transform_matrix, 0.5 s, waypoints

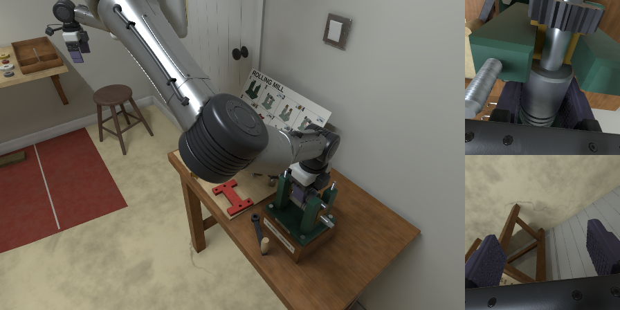R 392 -400 289, 0 0 -100, 0 -100 0, 94. L -373 359 183, 0 0 -100, -87 -49 0, 42. Base. Camera -116 827 767, -9 -73 -67, -99 11 0
right matrix: 1.000 0.000 0.000 0.392 0.000 -1.000 0.000 -0.400 0.000 0.000 -1.000 0.289; gripper: 0.094
left matrix: 0.490 -0.872 -0.001 -0.373 -0.872 -0.490 0.003 0.359 -0.003 -0.001 -1.000 0.183; gripper: 0.042
base: 0.000 0.000 0.000

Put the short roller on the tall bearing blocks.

left matrix: 0.490 -0.872 -0.001 -0.374 -0.872 -0.490 0.003 0.359 -0.003 -0.001 -1.000 0.183; gripper: 0.056
